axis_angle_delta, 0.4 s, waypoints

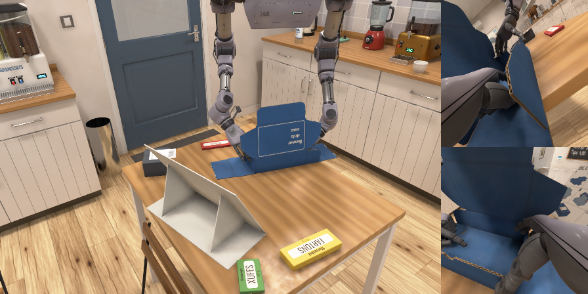R 155 -112 70, -10 53 -84, 95 29 8, 96, tips 16 -14 121, 27 111 120, 5 114 120, -17 114 118, -40 104 102. L 95 106 -12, 17 -28 -94, -51 80 -33, 0, tips 33 -78 95, 26 -110 121, 5 -40 64, -11 -38 59, -27 -36 55. Base. Camera 1379 -161 810, -86 -6 -51, -5 100 -4

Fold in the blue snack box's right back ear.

right position: -0.3 0.2 -0.5; rotation: 0.08 0.99 0.07 2.0; thumb: -0.1 0.4 0.1; index: 0.0 -0.2 0.1; middle: 0.0 -0.2 0.1; ring: 0.1 -0.6 0.2; little: 0.0 0.0 0.0
left position: -0.3 0.3 -0.9; rotation: 0.94 0.35 -0.03 2.9; thumb: 0.0 0.0 0.0; index: -0.2 2.7 0.6; middle: 0.0 0.1 0.0; ring: 0.0 0.0 0.0; little: 0.0 0.0 0.0
